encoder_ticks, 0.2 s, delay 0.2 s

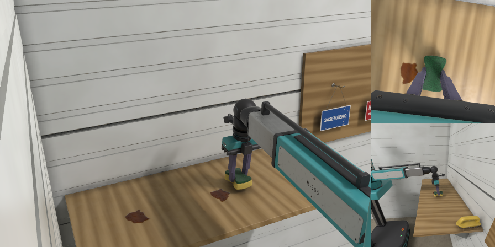R joints 6 95 144 1 -85 -5, 754 -73 45, 18 0 -98, -2 -100 0, 41. Torso joints 679. Camera -279 533 691, 87 -35 -34, -39 -92 -5
2119,3131,144,2059,1080,1987,41,679

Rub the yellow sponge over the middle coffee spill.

2118,3126,133,2060,1081,1973,39,679
